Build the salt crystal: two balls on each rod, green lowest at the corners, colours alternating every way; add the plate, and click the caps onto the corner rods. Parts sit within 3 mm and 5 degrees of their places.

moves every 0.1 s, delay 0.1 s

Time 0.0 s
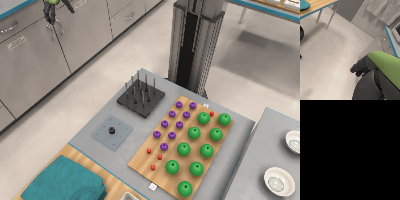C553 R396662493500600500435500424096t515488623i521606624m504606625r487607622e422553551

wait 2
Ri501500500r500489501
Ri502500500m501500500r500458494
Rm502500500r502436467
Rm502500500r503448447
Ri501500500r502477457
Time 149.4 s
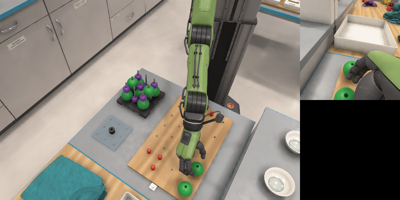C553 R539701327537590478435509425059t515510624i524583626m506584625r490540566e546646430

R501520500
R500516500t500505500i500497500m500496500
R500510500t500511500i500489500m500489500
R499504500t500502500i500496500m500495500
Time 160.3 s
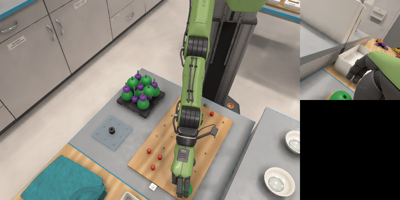C553 R528701310507595470466474410058t515510624i524584625m506583625r490540566e542652419

hold
hold
R500508501
R500515501
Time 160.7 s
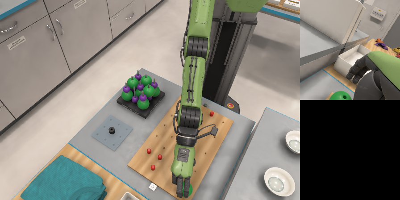C553 R528700310507595470466474410058t515510624i524584625m506583625r490540566e542651419

R500518501
R500516500
R500513500
R500509500t500504500i500496500m500496500
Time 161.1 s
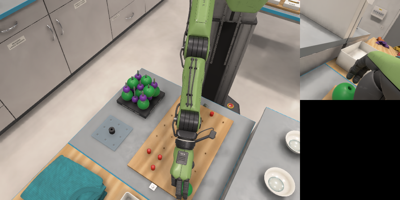C553 R528706310507595470466474410058t515510624i524584625m506583625r490540566e542650417

R500505500t500511500i500489500m500489500
R500502500t500505500i500498500m500498500r500500499
Ri500498500m500498500r499500500
Rt500504499i500497499m500498499r500500499
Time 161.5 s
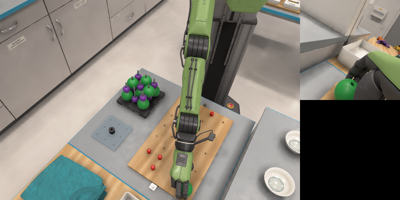C553 R528710310507595470466474410048t515515625i524579626m506578625r490540566e542647416

Rt501510499i499492499m500493499r500500498
R500500500t501517497i499490499m500491498r500500497
R500496500t501517497r500500497
R500491500t501518497i499491499m500492499r500500497
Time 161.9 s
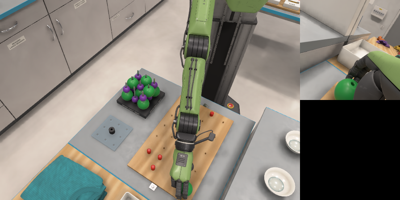C553 R528710310507595470466474410045t515517624i524577625m506576625r490540563e542647416

R498483503m500492498r500500497
R496477507500501500500
R492475516500502500500r500501497
R488475525500504499500
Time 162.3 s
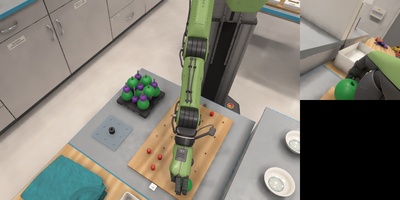C553 R526702312507595470465474410045t515517624i524576625m506576625r490540560e542653420

R484477535500506499500
R481478541500507499500r500501498
R479480546500508499500
R478482547500509498500
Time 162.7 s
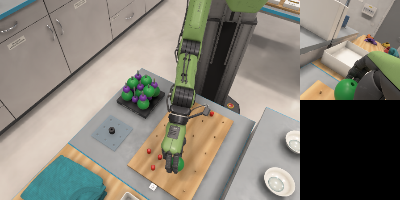C553 R519692328505595469457474414045t515517624i524576625m506576625r490542557e539665433

R477484548501510498500r500501499
R476485548501511498500
R476486548501512498500
R476488548501513498500
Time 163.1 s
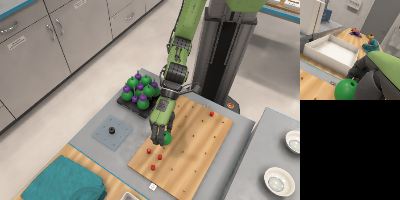C553 R509685348503595469443476421045t515517624i524576625m506576625r490543556e531673449

R476489549501513498500
R476489549502514499500
R476490549502515499500
R475491549502515500500
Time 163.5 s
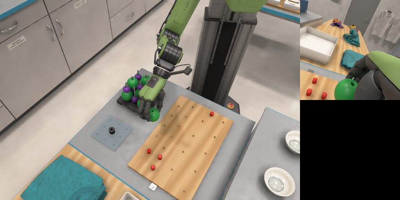C553 R499680369499595470428478434045t515517624i524576625m507576625r490543556e519674465

R475493549501516501500
R476493549501516501500
R476495550501515503500
R477497548501513504500
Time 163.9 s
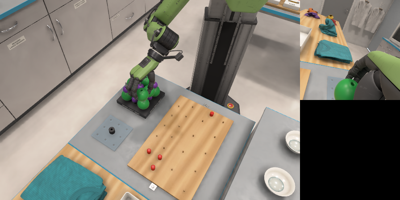C553 R491678388493596472417478449045t515517624i524576625m507576625r490543556e505668482

R482501537501510503500
R487504525500506502500
R493504512
hold
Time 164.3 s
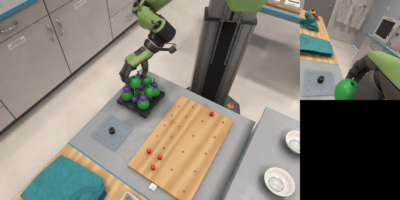C553 R482678405484595473411474461045t515517624i524576625m507576625r490543556e492656497

R500500500501500500500
hold
hold
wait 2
R500500500
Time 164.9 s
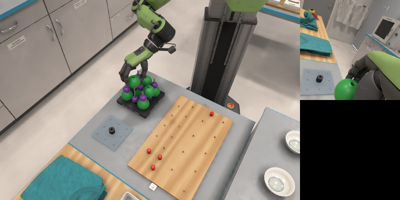C553 R482678405484595474411474461045t515517624i524576625m507576625r490543556e491655498

R499501501
hold
R500500500
hold
hold
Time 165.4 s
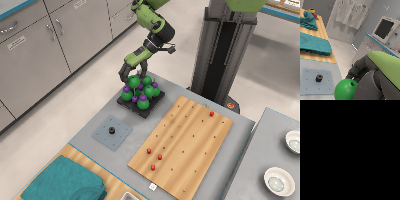C553 R482679406483595474411474462045t515517624i524576625m507576625r490543556e491654498

R501501500500499500500
R501503500500498500500
R501506500500497500500
R500507500499497500500
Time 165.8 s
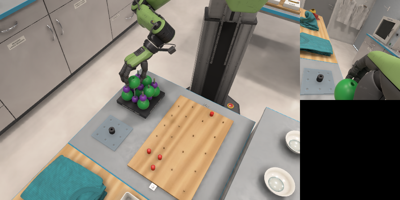C553 R482679405484595474412474460045t515517624i524576625m507576625r490543556e491654499

R500508500499496500500
R501510500500495500500
R500514500500493500500
R500517500500492500500
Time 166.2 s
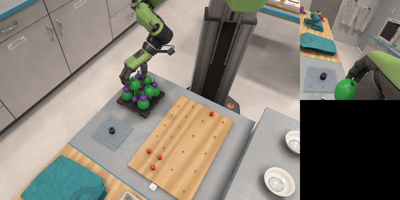C553 R482683405486595472414474455045t515517624i524576625m507576625r490543556e490652502

R500516500500492500500
R500513500500493500500t502514498i499493499m500494499
Rt501505500i500498500m500498500
Rt500499500i500501500m500501500
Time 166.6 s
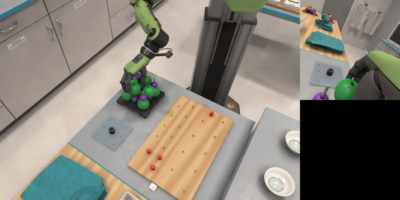C553 R482689405488595471419474447045t515517624i524576625m507576625r490543556e489650505

Rt499498500i500502500m500502500
Rt500497500i500503500m500503500
Rt500497500i500503500m500503500
Ri500503500
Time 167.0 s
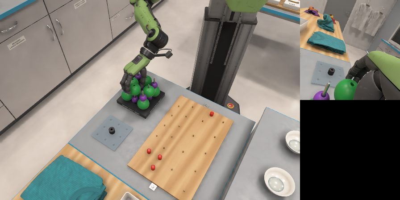C553 R482690405489595471421474445050t515514624i524579626m506578625r490543556e489649506

Rm500502500r500499503
R500499500r500499505
R500494500500503500500r500499505
R500488499500506500500r500499505
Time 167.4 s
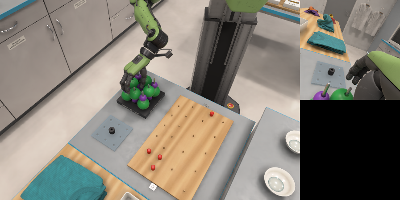C553 R482690405489595471421474445054t515512625i524581626m507581625r490542559e489649506

R498481494500510500500r500499505
R493479486500511500500t500505500i500496500m500496500r500499504
R484491473501508500500t500512500i500488500m500489500
R475506463503504499500t500505500i499498500m500498500
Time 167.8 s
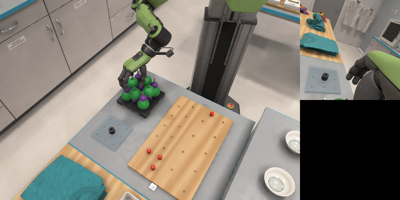C553 R481683403485595472414474456053t515512625i524581626m507580625r490541565e492655499

R471516458504502498500i500497500m500498500
R472520458504501497500t500504500i500496500m500496500
R473523461503501496500t500504500m500495500
R474527463503500496500t500505500m500495500
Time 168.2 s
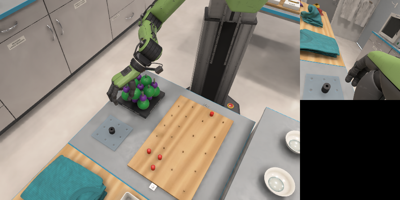C553 R470688386488597478412479458041t515519625i524574626m507574625r490540566e500664480

R476533468503499496500t500505499i499496499m500497499
R479537473502499496500t500501500i500500499m500499500
R486533484501498497500
R493524493t500499500i500502500
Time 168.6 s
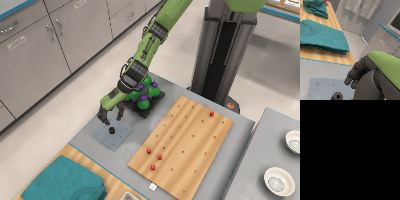C553 R461702372495598483411488457029t515525624i523568625m507569625r490540566e506665462

R496512500
R498504501
hold
hold
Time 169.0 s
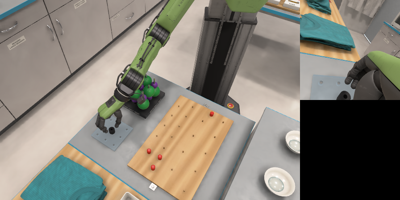C553 R459708370496598483411489455031t515524624i523570625m507570625r490540566e507665460

R500505501500499500500
R499510501500498500500
R500513501500498500500
R500511501500498500500t500504500i500497500m500496500
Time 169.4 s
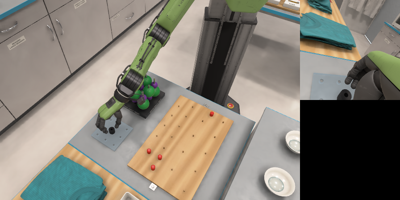C553 R459711370496598483412488454031t515524624i523570625m507570625r490540566e507666460

R500507500m500495500
Rt500504500i500497500m500495500
R500501500t500504500i500497500m500495500
Rt500504500i500497500m500495500
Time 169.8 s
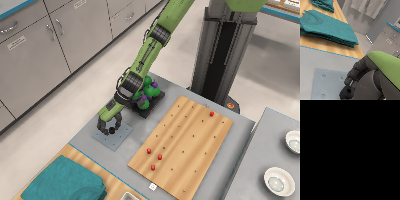C553 R459714370496598483413488453025t515527624i523568625m507566625r490540566e508666460

Rt500499500i500497500m500495500
Ri500497501m500499500
Ri500496500
R500499501i500495500
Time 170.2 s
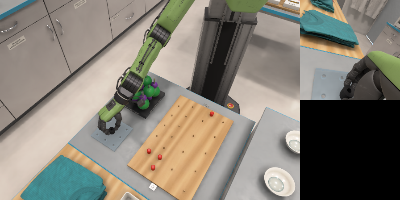C553 R459714370496598483413488453020t515528624i524564626m507562626r490540566e508666460

R500490501500502500500t500501500i500499499m500498499
R500479500500503500500t501507499i500497499m500496499
R500467499500505500500t501513497i499496499m499494498r500500497
R500461500500506500500t501510498i499496499
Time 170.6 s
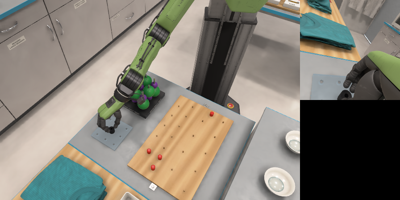C553 R459708370496598483411488456015t515530624i524561625m507559625r490540566e507666460

R500463500500505500500t500508498i499496499m500496498r500500497
R500471500501504500500t499496502i501500501m501499501r500500503
R500484499t499497502i501499501m501499502
R501495499t499498502i501498501m500498502
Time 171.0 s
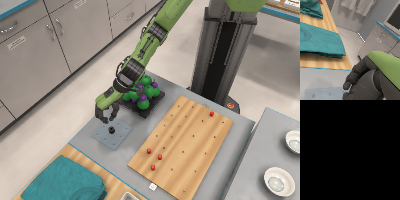C553 R459694370494599484408489462005t515537623i523558625m507555624r490540564e504663459

R501500500500500500500t500503501i500496501m500496501
Rt500504500i500495500m500495500
Rt500503500i500496500m500499500
R500504500500499500500t500491500i500511499m500513499
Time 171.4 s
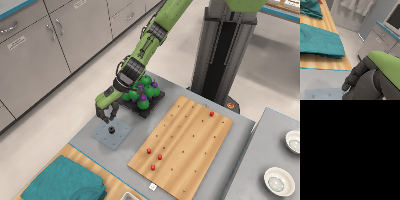C553 R459694370494599484408489462001t515537624i524554626m507552626r490541566e504663458

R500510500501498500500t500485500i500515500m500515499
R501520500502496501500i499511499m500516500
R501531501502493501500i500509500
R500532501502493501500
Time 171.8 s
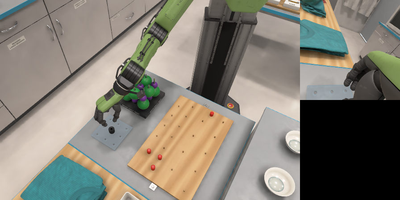C553 R459698370495599485409489459024t515526624i524565625m507566625r490541566e505663459

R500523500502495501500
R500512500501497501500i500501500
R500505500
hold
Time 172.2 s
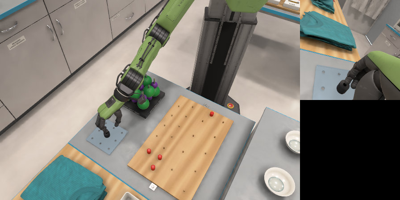C553 R459709371494599487413489451032t515523624i524570625m507570625r490541566e507665459

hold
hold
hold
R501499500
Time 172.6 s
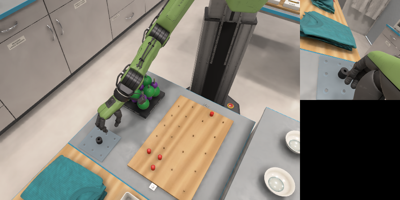C553 R459709370494599487413489451032t515523624i524570625m507570625r490541566e507665459

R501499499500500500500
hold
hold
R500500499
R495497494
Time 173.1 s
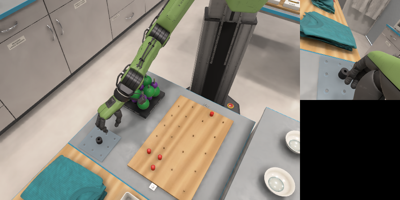C553 R459708370494599487413489451032t515523624i524570625m507570625r490541566e507665459

R488495487
R479496478
R473500474499499500500
R478503479
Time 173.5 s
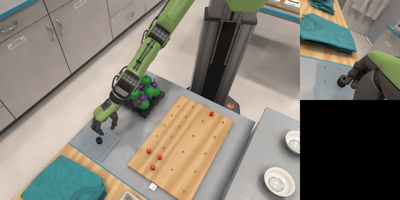C553 R454707365495599487413489451032t515523624i524570625m507570625r490541566e506661452

R487504488500498500500
R494502496
hold
hold
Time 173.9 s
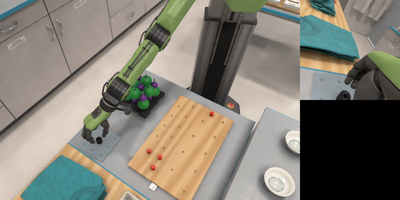C553 R448709358495599487414489450032t515523624i524570625m507570625r490541566e506655442

hold
hold
R499505500
R499510500500499500500
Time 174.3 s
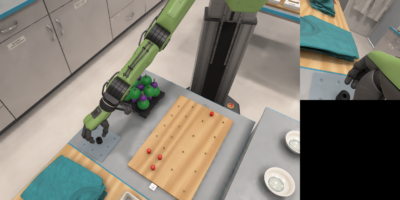C553 R447709359495599487414489450032t515523624i524570625m507570625r490541566e506655442

R500512500500498500500
R500511500t500504500i500496500m500496500
R500507500499499500500t500505500i500495500m500495500
Rm500495500
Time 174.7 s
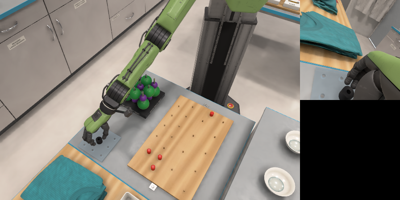C553 R447714359495599487415489448028t515525624i524568625m507568625r490541566e507654441

Rt500501500i500495500m500495500
R500501500t500498500i500495500m500495500
Rt500498500i500495500m500495500
Ri500499500m500495500
